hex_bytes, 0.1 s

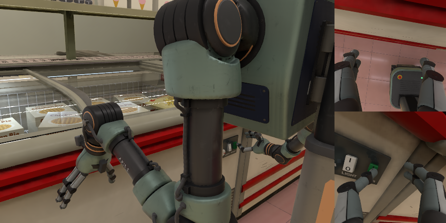R 413 521 1257, -53 10 84, 70 -50 50, 57, tips 0 -36 145, 12 37 146, -12 38 146. L -194 416 621, -25 94 24, 70 0 72, 126, tips 0 75 145, 12 -74 147, -12 -74 147. Camera 1131, 1 29 96, 100 -4 0

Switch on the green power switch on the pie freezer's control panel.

7E78087577FF8008003788007627E780086180080086E800808802807800800801000800800800800800800800800800
